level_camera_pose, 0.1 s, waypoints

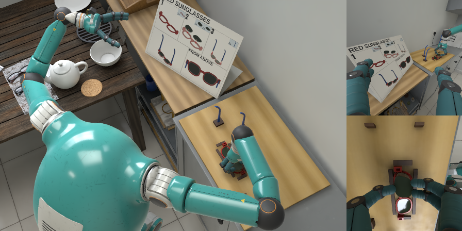R 190 1485 677, 0 100 -1, -88 0 -48, 28, tips 0 -25 130, 12 20 130, -12 21 130. L -254 1254 1172, 97 20 -16, -17 5 -98, 126, tips 0 75 145, 12 -74 147, -12 -74 147. Base. Camera 2322, -3 85 52, 100 3 0
R547871419500600499412500452028t500500500i500500500m500500500 L437813543597520484483505402126t500500500i500500500m500500500 B500500500

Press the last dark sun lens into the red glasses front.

R548874419500600499412500452014t500502499i500498499m500498499 L436814543
